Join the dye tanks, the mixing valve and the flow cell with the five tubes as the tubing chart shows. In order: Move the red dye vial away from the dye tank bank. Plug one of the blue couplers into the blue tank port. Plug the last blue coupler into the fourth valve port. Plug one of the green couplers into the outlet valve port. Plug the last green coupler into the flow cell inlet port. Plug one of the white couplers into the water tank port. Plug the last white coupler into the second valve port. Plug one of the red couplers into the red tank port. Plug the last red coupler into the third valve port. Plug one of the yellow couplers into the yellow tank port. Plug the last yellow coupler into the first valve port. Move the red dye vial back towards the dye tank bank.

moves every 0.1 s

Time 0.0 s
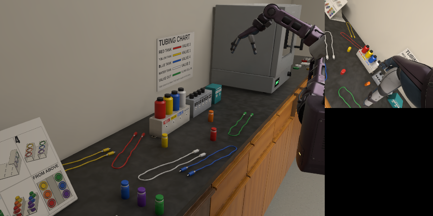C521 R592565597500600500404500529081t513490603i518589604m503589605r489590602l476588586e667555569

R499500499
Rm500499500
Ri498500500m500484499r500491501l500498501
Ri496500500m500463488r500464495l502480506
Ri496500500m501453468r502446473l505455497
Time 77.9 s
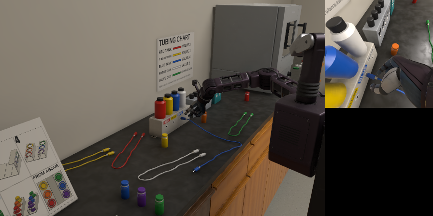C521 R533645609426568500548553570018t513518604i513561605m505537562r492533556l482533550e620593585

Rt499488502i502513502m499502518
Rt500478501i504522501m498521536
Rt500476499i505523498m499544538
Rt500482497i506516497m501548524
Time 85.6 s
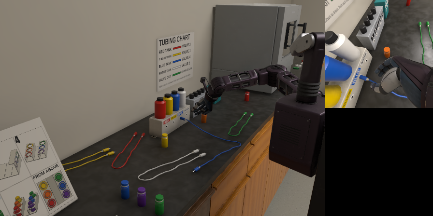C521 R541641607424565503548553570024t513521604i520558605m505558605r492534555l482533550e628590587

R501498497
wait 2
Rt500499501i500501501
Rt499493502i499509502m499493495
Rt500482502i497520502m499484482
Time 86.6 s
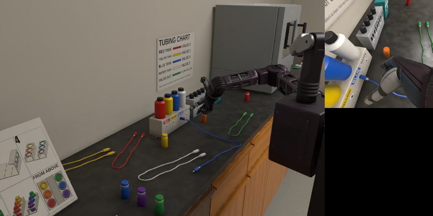C521 R541641607424565503548553570057t512492604i514586605m505537567r492534555l482533550e629589587

Rm500500496
Rm500500496
B497497505
B489490518
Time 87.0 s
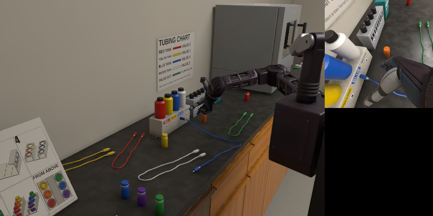C521 R540641606424565502547553570060t512489603i513588604m505536562r492534555l482533550e629589587

B479479537
B470469552
B466464561
B465464561
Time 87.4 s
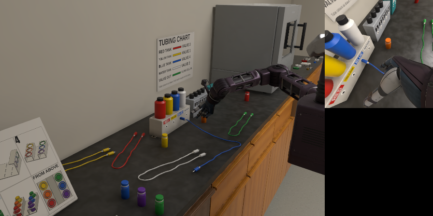C521 R540640591424564491536553577060t512489603i513588604m505536562r492534555l482533550e629589586

B469468555
B476475542
B487487523
hold
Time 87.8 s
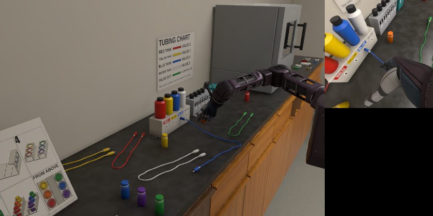C521 R540640582425564483528553580060t512489603i513588604m505536562r492534555l482533550e629589585

hold
hold
hold
hold
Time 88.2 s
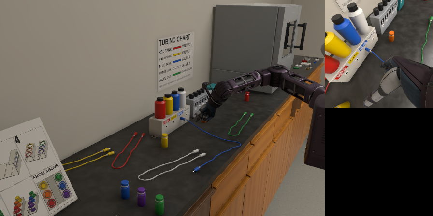C521 R539641582426565483528553580060t512489603i513588604m505536562r492534555l482533550e629589585

hold
hold
R500499497t500501500i499499500
R501499490502496499500t500512501i499488501
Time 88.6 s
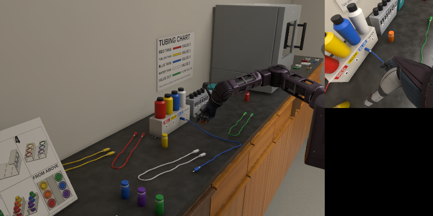C521 R539641581426565483528553580058t512490603i513586605m505536562r492534555l482533550e629589585

R502498482504492499500t500515501i500488501
R502498471506487498500t500514501i500489500
R503498464507484498500t500512500i500491499
R503498460508482498500t500513500i500489500
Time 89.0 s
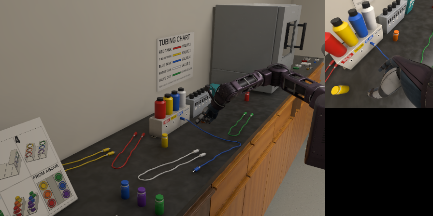C521 R540640570431568475514546588033t512508605i512571605m505536562r492534555l482533550e628588584

R503497459508481498500t500513500i500488500e494491495
R503497459508481499500t500511500i500489500
R503498459508481499500t500501500i500496500
R503498458508481500500t501511497i502487497m500500498r500500498l500500498
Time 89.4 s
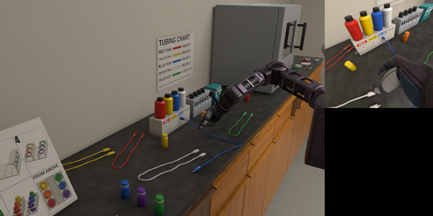C521 R541640554440573467492536593018t512518605i513560605m505536562r492534555l482533550e625585582

R503497459508481501500t500501499i500496499m500501500r499500500l500501500
R503497458508481501500t501512497i502487497m500500499r500500499l500500499e488494491
R503497459508481502500t500498501i499504501m500500501r500500501l500500501e488492490
R503498459508481502500t500507499i500495499m500499500r500500499l500500499e487493489
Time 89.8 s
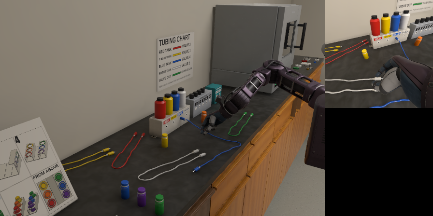C521 R543639538448576461467525591007t513525603i514552604m505536561r492534555l482533550e621583579

R503499459508481502500t499495502i498507502m500500501r500500501l500500501e487496490
R503502461508481503500i499505501e486498489
R503506463507481504500
R502514467507481504500
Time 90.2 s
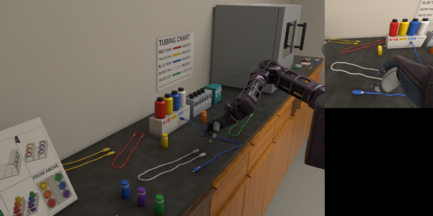C521 R544640524455578456444514582013t512522605i513557605m505537562r492534555l482533550e615582575

R502520472507481504500
R501526477507482505500
R501529481506483505500e491522497
R501527485504486504500e494520499
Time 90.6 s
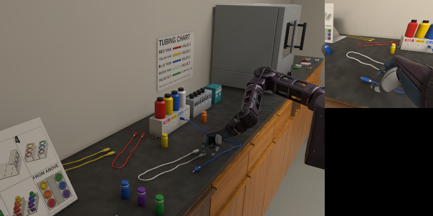C521 R544651515462580454426503567014t512521605i512558605m505537562r492534556l482533550e611589573

R501519490503490503500e497515500
R501511494e498510500
R500504497501498501500e499503500
hold
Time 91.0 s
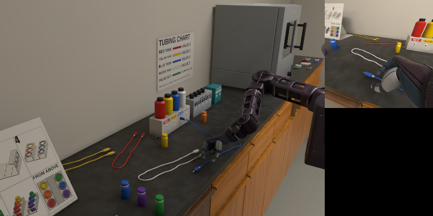C521 R544655513463580453421500562014t512521605i512558605m505537562r492534556l482533550e610594573

hold
hold
R490502497500502500500
R481506495500504500500
R475512493500505500500
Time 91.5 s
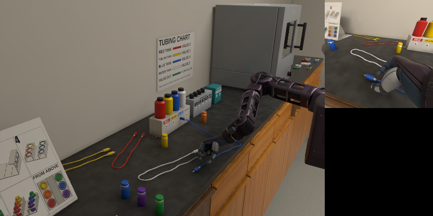C521 R541656513462580453423500563014t512521605i512558605m505537562r492534556l482533550e607595571

R477516493500504500500
R485518495500503501500e492525493
R494516497
R500510499
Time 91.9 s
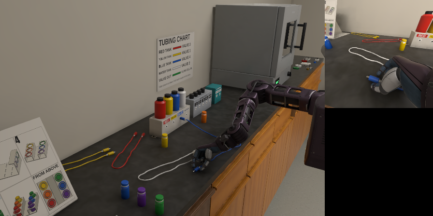C521 R534663511460580455425500567014t512521605i512558605m505537562r492534556l482533550e604603568

hold
hold
hold
R500500499t500506500i500496500
hold
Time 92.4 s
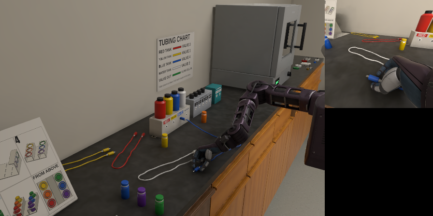C521 R534663512460580455425500567011t513523605i513556605m505537562r492534556l482533550e604604568

Rt500506500i500496500
Rt500506500i501495500
Rt500505500
Rt500505500i501495500
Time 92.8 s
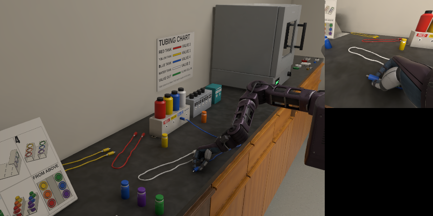C521 R534663512460580455425500567004t513528605i513552605m505537562r492534556l482533550e604604568

Rt500503499i500497499
Rt500509496i501492497m500500499r500500499l500500499
Rt501514494i502488495m500500497r500500497l501500498
Rt500509497i501493498
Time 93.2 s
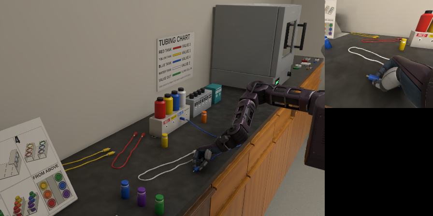C521 R534663512460580455425500567001t513530604i514551605m505537560r492534554l482533549e604604568

Rt501506498i501495498m500500497l501500498
Ri500494498m500500497r500500498l500500498
Rr500500498l500500498
Rm500500497r500500498l500500498
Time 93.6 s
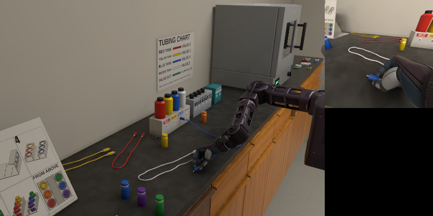C521 R534663512459580455425500567002t513530604i513551605m505537557r492534552l482533547e604604568

R500496499
R500490499r500501498l500501498
R500481504
R500472512500499500500
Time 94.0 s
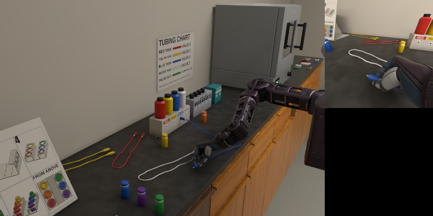C521 R534658513460580455425500567002t513530604i513551605m505537555r492535549l482534545e604601568

R499466525501497500500
R498464538501495501500e527469522
R497466547501495501500e532469523
R496467551500497501500e532472520
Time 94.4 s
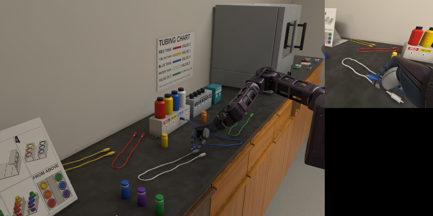C521 R533645528461580454422498562002t513530604i513551605m505537555r492535549l482534544e614590576

R497468550500500500500e530473515
R497468550499505499500e526471509
R499472545499510497500
R500477537498516495500
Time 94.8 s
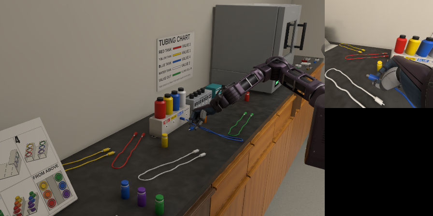C521 R533634547459580456427501569002t513530604i513551605m505537555r492535549l482534544e624580580

R501484528498519494500
R501488521497520494500i501493498r499501499
R502491517496520495500m500501499
R502492516496520495500i501494498e497490494
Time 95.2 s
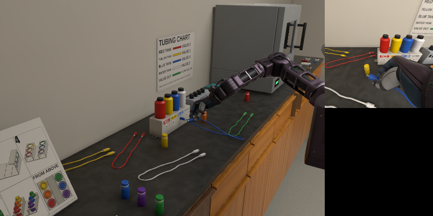C521 R533629556454581463448510585002t513530604i513551605m505537555r491535549l482534544e626575579

R502492516496519495500e497489493
R501492515496519495500
R502491516495520496500i501494499
R502492516495520496500
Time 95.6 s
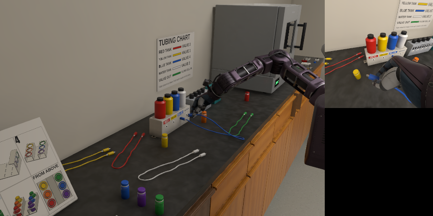C521 R534627563451581469470517594003t513530604i513551605m506538555r491535548l482534544e624572577

R502492516495519497500
R502492515495519497500
R501493513495517498500
R501494509496513499500
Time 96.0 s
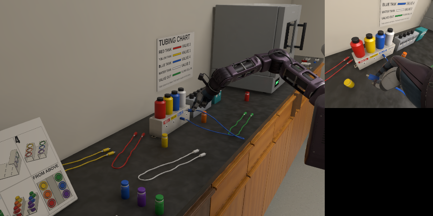C521 R534624570446581476497526596002t513530604i513551605m506538554r491535548l482534544e623571575

R501496505498508499500
R501498502
hold
hold
hold
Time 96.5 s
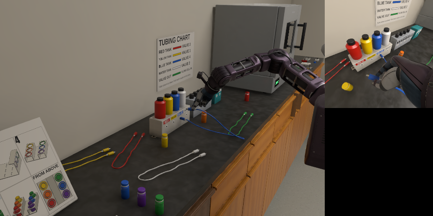C521 R534623571446581478502527596002t513530604i513551605m506538554r491535548l482534544e622571575

B503498495
B513492482
B526483464
B538476448
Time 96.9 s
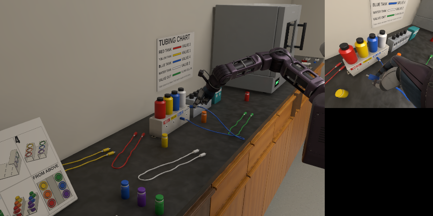C521 R538622581445581482507526596002t513530604i513551605m506538554r491535548l482534544e625571582

B544471439
B544470438
B539473444
B529481457
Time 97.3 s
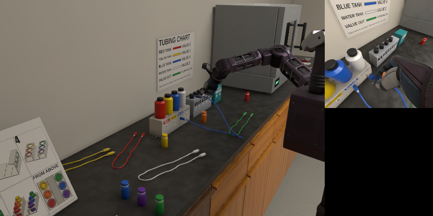C521 R550624622443581490523528593002t513530604i513551605m506538554r491535548l482534544e637571605

B516490476
hold
hold
hold
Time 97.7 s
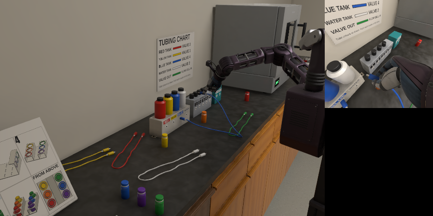C521 R555623628442581493527527592002t513530604i513551605m506538554r491535548l482534544e641570609

hold
hold
hold
hold
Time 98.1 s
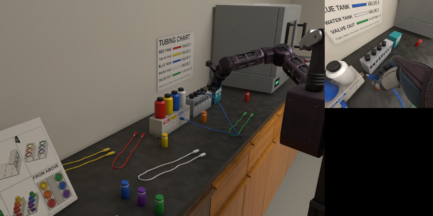C521 R555623629442581493527527592002t513530604i513551605m506538554r491535548l482534544e641571610

R500499497
R500500499
R505505507500502500500
R512511516499504501500
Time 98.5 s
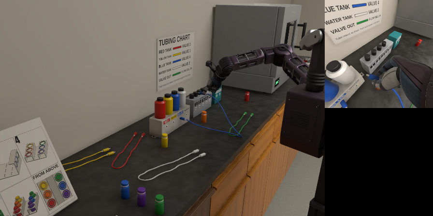C521 R555624630442581494528527592002t513530604i513551605m506538554r491535548l482534544e641571610

R520519527498507501500
R525525536497510502500
R528529541497511502500t501505499i501493498e519518511
R529530542497511502500e518518510
